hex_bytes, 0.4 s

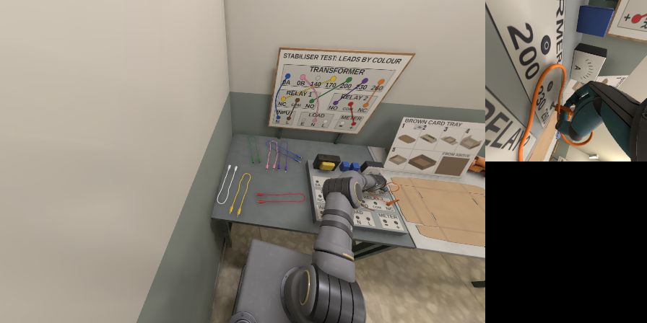R 708 698 415, 77 57 -29, 35 0 94, 0, tips 14 29 90, 15 47 92, 6 37 53. Base. Camera 764, 0 77 64, 100 0 0

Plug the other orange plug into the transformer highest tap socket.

861801840800800800FFF800800800800800800800800800800800800
